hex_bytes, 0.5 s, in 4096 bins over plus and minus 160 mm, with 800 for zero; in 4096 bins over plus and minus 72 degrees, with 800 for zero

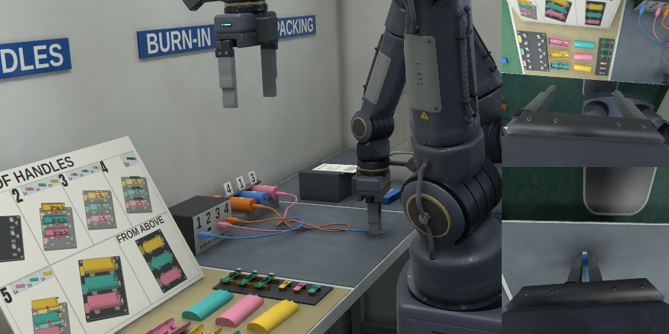R 237 475 1488, 0 100 0, -39 0 -92, 11. L -8 128 1102, 0 100 0, 50 0 87, 110. Base. Camera 488, -1 21 98, 100 6 0

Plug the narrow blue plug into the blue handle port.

7BD7ED6D080180578AFFF800800800800800800000800800800
